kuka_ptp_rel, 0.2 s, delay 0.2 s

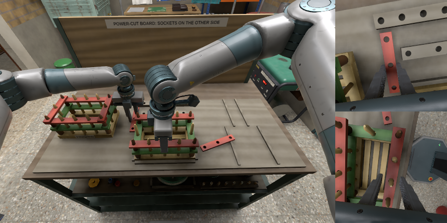R joints 106 14 -104 125 -84 74 19, 426 -3 133, 1 1 -100, -100 0 -1, 46. L joints 86 33 -99 97 85 -79 64, 631 152 26, 0 0 -100, -1 -100 0, 27. Torso joints 707. Base. Camera 151 -14 593, 68 -1 -73, -2 -100 -1

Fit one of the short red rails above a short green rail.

R: PTP_REL {A1 2.29, A2 6.13, A3 0.79, A4 1.33, A5 2.96, A6 2.13, A7 -7.21}
L: PTP_REL {A1 3.96, A2 0.25, A3 1.68, A4 0.61, A5 3.84, A6 -3.39, A7 0.05}
L: GRIP(0.1)
